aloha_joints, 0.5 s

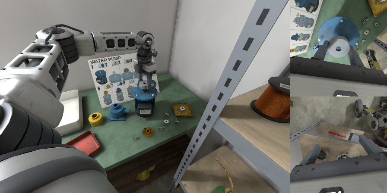R joints 46 135 -120 133 67 -25 3, 13 -457 46, 0 0 -100, 0 100 0, 110. L joints 103 58 -107 81 -82 86 12, 496 373 197, 0 0 -100, -18 -98 0, 55. Torso joints 435. Base. Head 39 39. Camera 107 54 519, 60 49 -63, 63 -78 0
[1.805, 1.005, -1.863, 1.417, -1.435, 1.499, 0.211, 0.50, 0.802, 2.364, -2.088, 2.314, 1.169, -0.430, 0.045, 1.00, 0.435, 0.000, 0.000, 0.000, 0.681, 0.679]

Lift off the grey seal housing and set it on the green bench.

[1.882, 1.215, -1.843, 1.777, -1.460, 1.570, 0.644, 0.41, 0.802, 2.364, -2.088, 2.314, 1.169, -0.430, 0.046, 1.00, 0.435, 0.000, 0.000, 0.000, 0.681, 0.679]
